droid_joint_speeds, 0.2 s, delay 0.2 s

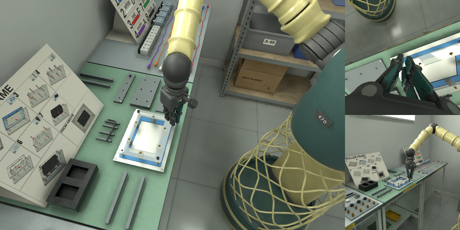R joints 130 46 40 120 106 62 129, 630 -230 926, -1 0 -100, 94 33 -1, 8. Torso joints 605. Base. Camera 843 234 1568, -26 -57 -77, -94 34 6

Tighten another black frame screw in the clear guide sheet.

[0.00, 0.00, 0.00, -0.01, 0.01, -0.01, 0.07, 1.00, 0.000, 0.000, 0.000, 0.00]
